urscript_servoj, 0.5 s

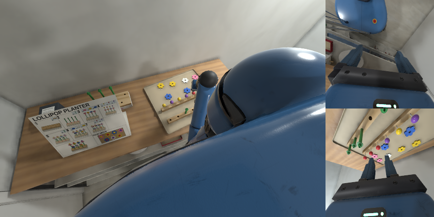R joints 44 -1 136 1 -108 -1, 357 -482 217, 34 -31 -89, 68 73 1, 30. L joints 0 -52 143 0 -92 0, 137 215 74, 0 0 -100, 0 100 0, 94. Torso joints 715. Base. Camera 84 -39 824, 41 -29 -87, -58 -82 0
servoj([0.7753, -0.0150, 2.3764, 0.0209, -1.8811, -0.0172]) # right
rq_move(174) # right
servoj([-0.0063, -0.8998, 2.5000, 0.0016, -1.6015, 0.0052]) # left
rq_move(0) # left
set_torso([0.715])
set_base([0.000, 0.000, 0.0000])

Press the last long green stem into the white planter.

servoj([0.9459, -0.0581, 2.2809, 0.0351, -1.7417, -0.0628]) # right
servoj([-0.0048, -0.8998, 2.4999, 0.0012, -1.6013, 0.0036]) # left
